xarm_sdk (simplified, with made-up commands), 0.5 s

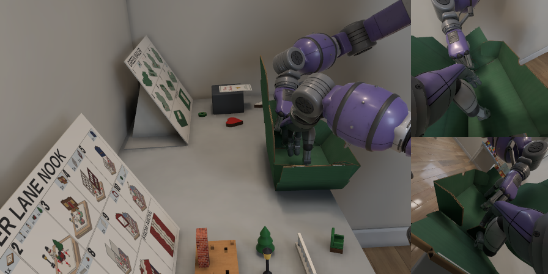R 515 -134 812, 23 4 -97, 2 100 5, 0, tips 16 36 106, 20 49 108, 7 46 60, -10 43 55. L 502 -2 820, 1 0 -100, -13 99 0, 65, tips 15 -7 125, 23 -87 125, 6 -87 125, -10 -40 66. Base. Camera 707 864 1273, 2 -92 -40, -100 1 -7
right.set_servo_cartesian([514.9, -133.6, 812.1, 177.1, 13.5, 178.3])
right.set_gripper_position(0)
right.move_thumb(16.2, 35.5, 106.4)
right.move_index(19.6, 49.4, 107.5)
right.move_middle(7.0, 45.8, 59.7)
right.move_ring(-10.3, 42.9, 55.4)
left.set_servo_cartesian([501.6, -1.9, 819.5, 179.9, 0.7, -172.6])
left.set_gripper_position(576)
left.move_thumb(15.1, -7.0, 124.7)
left.move_index(23.3, -87.1, 125.1)
left.move_middle(6.4, -87.0, 125.4)
left.move_ring(-10.4, -40.4, 65.7)
base.move(0.0, 0.0, 0.0)

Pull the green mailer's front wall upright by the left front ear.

right.set_servo_cartesian([515.4, -134.0, 800.1, 176.8, 12.0, 178.3])
right.set_gripper_position(3)
right.move_thumb(20.2, 56.0, 94.2)
right.move_index(23.3, 32.6, 93.0)
right.move_middle(6.6, 45.1, 62.3)
right.move_ring(-10.2, 42.4, 56.1)
left.set_servo_cartesian([497.3, 23.4, 831.5, 181.4, 0.5, -171.1])
left.set_gripper_position(472)
left.move_thumb(15.1, -14.0, 124.7)
left.move_index(23.3, -78.1, 125.1)
left.move_middle(6.3, -79.0, 125.4)
left.move_ring(-10.4, -40.4, 65.8)
